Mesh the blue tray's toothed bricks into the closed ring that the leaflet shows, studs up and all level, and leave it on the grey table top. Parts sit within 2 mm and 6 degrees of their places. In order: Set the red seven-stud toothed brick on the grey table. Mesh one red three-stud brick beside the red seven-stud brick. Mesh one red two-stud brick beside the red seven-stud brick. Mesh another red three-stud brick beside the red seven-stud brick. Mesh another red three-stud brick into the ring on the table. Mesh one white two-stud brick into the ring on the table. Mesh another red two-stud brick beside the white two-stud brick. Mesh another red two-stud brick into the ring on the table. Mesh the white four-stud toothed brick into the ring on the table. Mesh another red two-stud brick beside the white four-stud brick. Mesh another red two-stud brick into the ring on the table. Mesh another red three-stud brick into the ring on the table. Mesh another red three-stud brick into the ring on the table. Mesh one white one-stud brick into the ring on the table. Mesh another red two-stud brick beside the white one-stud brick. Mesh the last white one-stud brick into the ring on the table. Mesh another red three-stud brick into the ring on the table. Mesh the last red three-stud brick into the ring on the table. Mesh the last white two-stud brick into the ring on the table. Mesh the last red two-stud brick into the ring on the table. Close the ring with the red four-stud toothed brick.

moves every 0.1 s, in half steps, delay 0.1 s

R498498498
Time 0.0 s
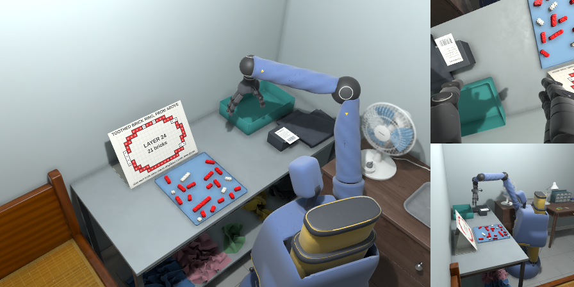C544 R549819650500600500405500470152t500408677i515590678m485590678e645747592

R500496496
R500490496e498494502
R500482496e498486504
R498476498e499480506
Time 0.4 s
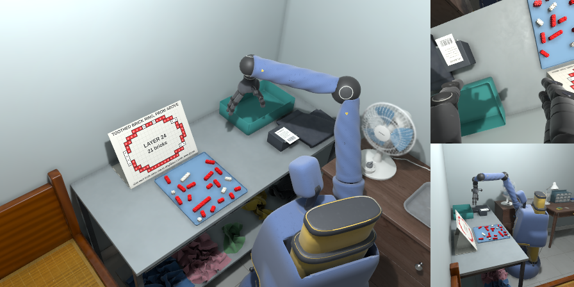C544 R549818650500600499405500470152t500408677i515590678m485590678e645747592

R498470498e498474504
R498464498e498466504
R500456496e498460502
R500450496e494458499
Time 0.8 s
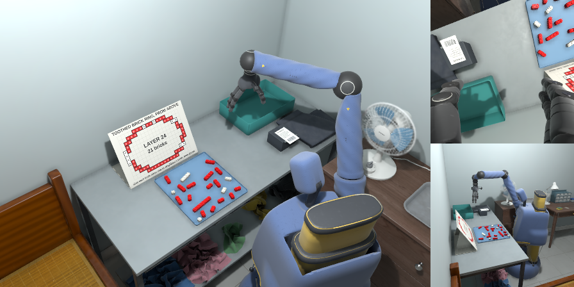C544 R549812650500600499405500470152t500408677i515590678m485590678e645741592

R500446496e491458495
R498448498e492458497
R498452498e492458501
R498456498e496458504
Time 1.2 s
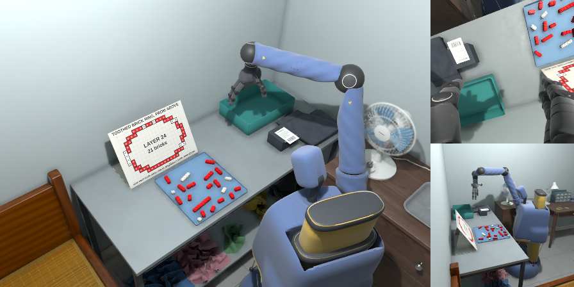C544 R549801650500600500405500470152t500408677i515590678m485590678e644732591

R498456498e498458504
R500456498e498458504
R500454496e496460504
R498456496e498462504
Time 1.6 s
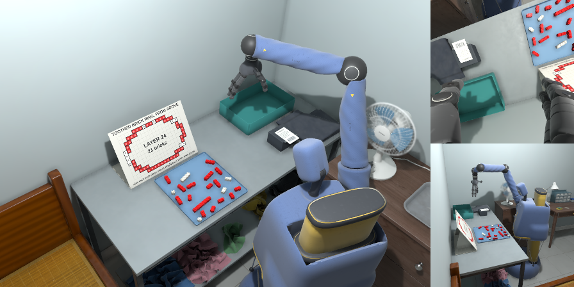C544 R550792650500600499405500470152t500408677i515590678m485590678e644722591

R498456498e496460502
R498456498e496458504
R498454496e496458504
R500454496e498460504
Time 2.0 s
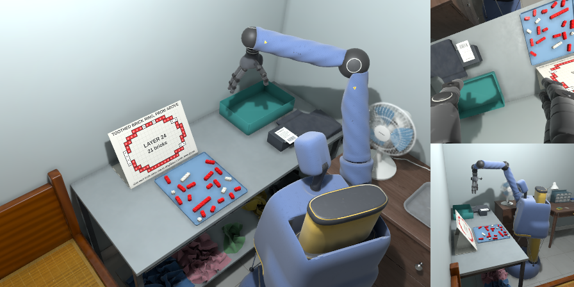C544 R549783650500600499405500470152t500408677i515590678m485590678e644713591

R500456496e498460504
R498458496e498460504
R498454496e496458502
R498454498e496458504
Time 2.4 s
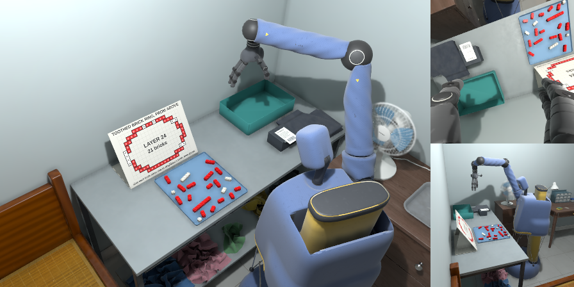C544 R549774650500600499405500470152t500408677i515590678m485590678e644704591

R500452498e496458502
R500454498e496460504
R498456496e498460504
R498456496e496458504
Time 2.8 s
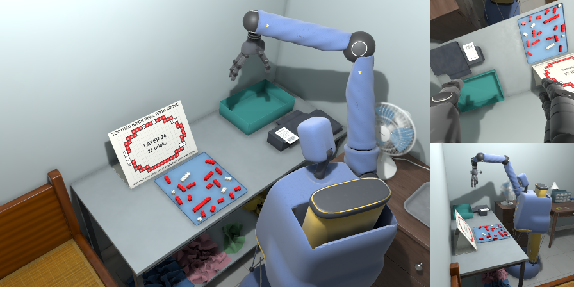C544 R549765651500600499405500470152t500408677i515590678m485590678e644695591

R498456496e498458504
R498454496e498458504
R500454496e498460504
R500454496e496460502
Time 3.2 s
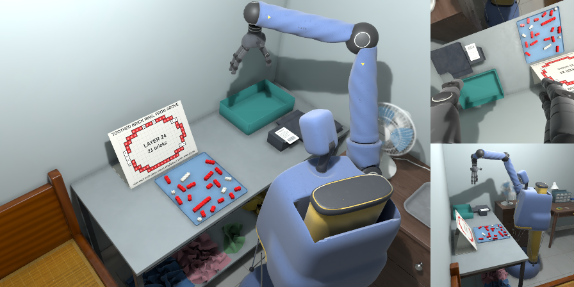C544 R549756650500600499405500470152t500408677i515590678m485590678e644686591

R498458496e496462504
R498456496e496460502
R498456496e496460504
R500456496e496460504
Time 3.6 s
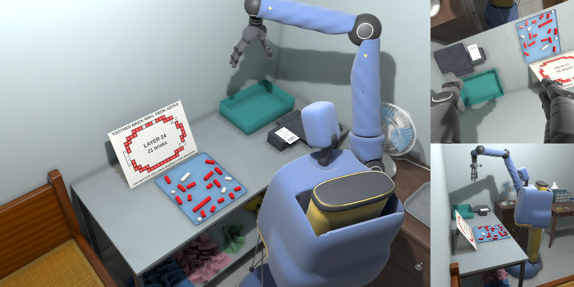C544 R549747650500600499405500470152t500408677i515590678m485590678e644677591

R500456498e496460504
R498456498e496460504
R498456496e496460504
R498456496e498460504
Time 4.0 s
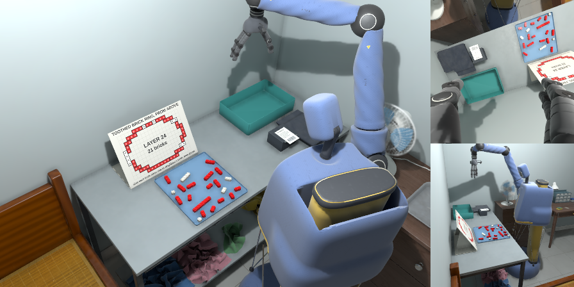C544 R549737651500600499405500470152t500408677i515590678m485590678e644666591

R498458496e501460506
R500464496e503462512
R500470496e504468514
R500478496e501478510
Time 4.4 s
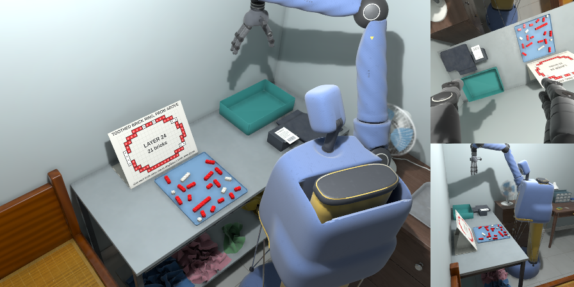C544 R549730651500600500405500470152t500408677i515590678m485590678e645660591

R498486496e498488504
Re496496502
R498494496
hold
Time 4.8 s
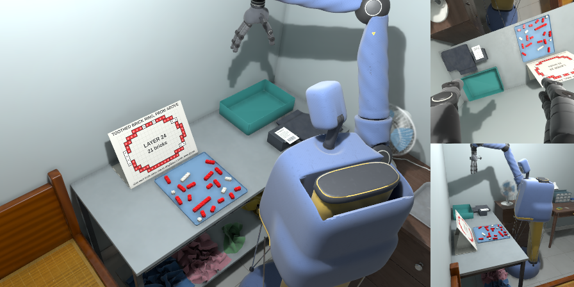C544 R549728651500600499405500470152t500408677i515590678m485590678e645656592

hold
hold
B498501503
B493503512
B486505525
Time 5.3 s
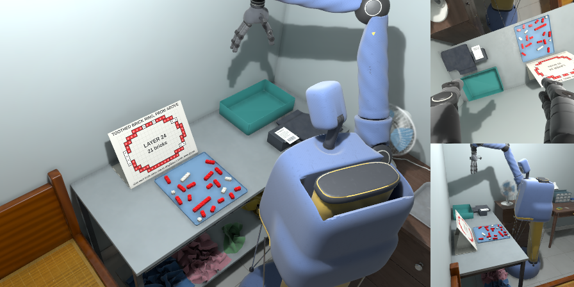C544 R548728650500600499405500469152t500408677i515590678m485590678e645656592

B478508539
B471511551
B465513562
B460514570
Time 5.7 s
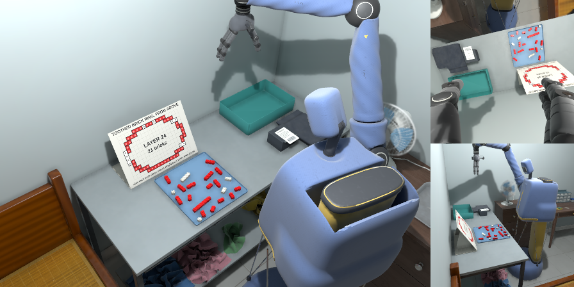C544 R529728630500600499409500458152t500408677i515590678m485590678e635656585

B457515575
B455515578
B455515578
R502498498 B456515576
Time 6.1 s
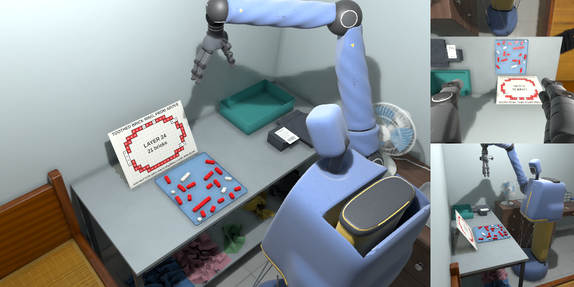C544 R503728589501600500421500439152t500408677i515590678m485590678e615656570

B460514570
B465513562
B470511552
B477509540
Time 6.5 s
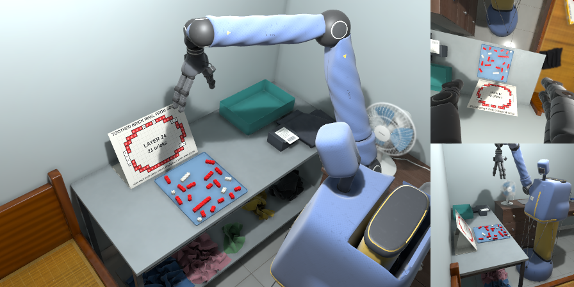C544 R487728549501600500434500425152t500408677i515590678m485590678e600656551

B485506527
B492503514
hold
hold
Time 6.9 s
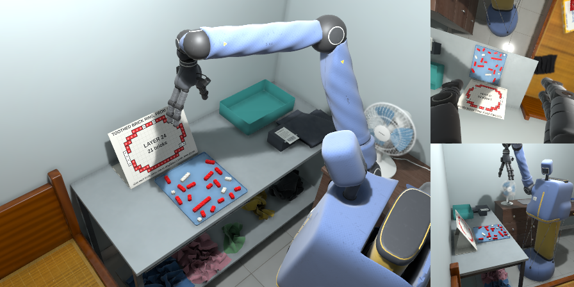C544 R483728534501600500439500421152t500408677i515590678m485590678e595656542

hold
hold
hold
hold
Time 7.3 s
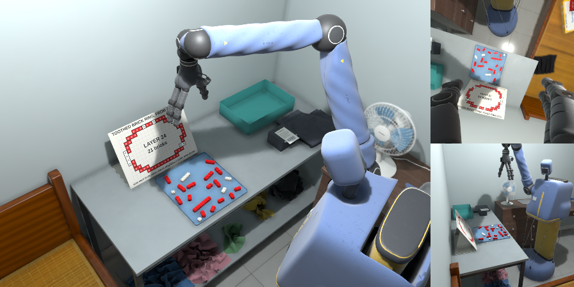C544 R483728535500600500439500421152t500408677i515590678m485590678e595656542

hold
hold
R504520500t500507500i500494500m500494500e506504517
R507544505500498500500t500512500i500488500m500488500e516506532
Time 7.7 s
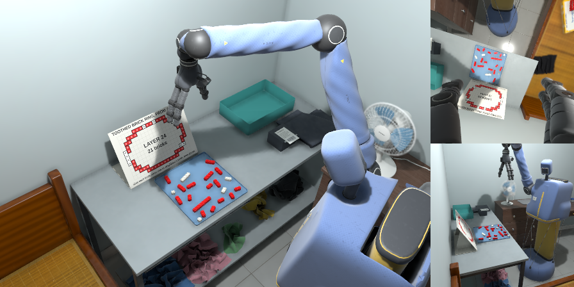C544 R483729535500600500439500421152t500408677i515590678m485590678e595656542

R512574513500496500500t500511500i500489500m500489500e522510548
R514594517500496502500t500509499i500490499m500490499e518522570
R516612518500496502500t500507500i500489500m500489500e509538596
R516620520500494502500t500506500i500489500m500489500
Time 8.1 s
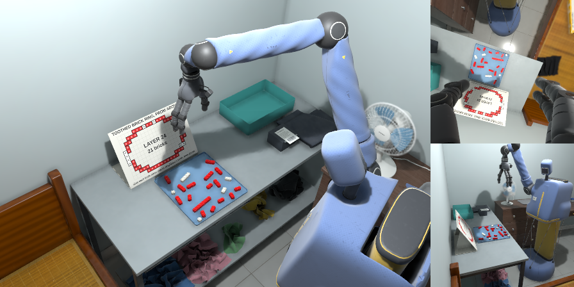C544 R485746538501600500441501419131t500422677i515575678m485575678e599658551

R517620522t500506500i500488500m500488500
R516616520498496502500t500507500i500489500m500489500
R518616518498494502500t500507500i500489500m500489500
R518620520500494502500t500508500i500488500m500488500
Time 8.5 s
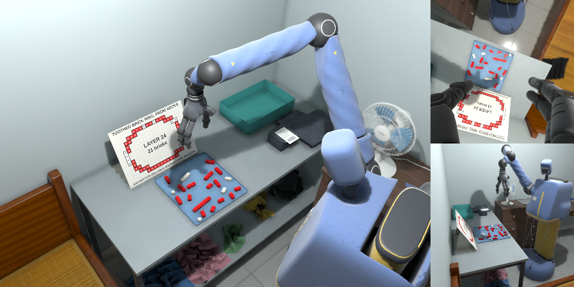C544 R489771544500600500444500417109t500430677i515561678m485561678e598668571

R519624522500494500500t500508500i500488500m500488500e484558568
R517624522500496500500t500509500i500488500m500488500e483558560
R519624522500496500500t500509500i500488500m500488500e483560558
R519624522500494502500t500509500i500488500m500488500e482562556
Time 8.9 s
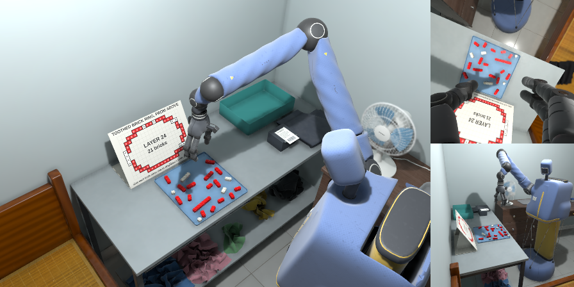C544 R492798549501600500447500415085t500440677i515548678m485548678e595680585

R519624524500494502500t500509500i500488500m500488500e480562555
R519624522500494502500t500510500i500488500m500488500e477564549
R519624522t500511500i500487500m500487500e475566547
R517622522500496502500t500512500i500494500m500494500e475568545
